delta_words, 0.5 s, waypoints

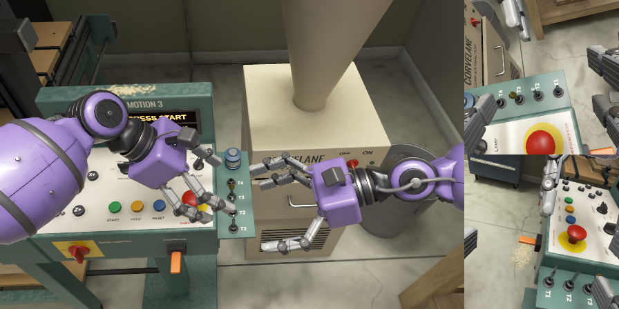R 46 530 301, -93 38 -4, -4 0 100, 128. L -33 531 356, 65 76 3, 5 0 -100, 104. Camera 1534, 0 78 63, 100 0 0

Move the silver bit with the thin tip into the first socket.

R right 22 up 15 away 1 tipaway 0 L left 23 up 15 near 1 tipaway 0 open 24
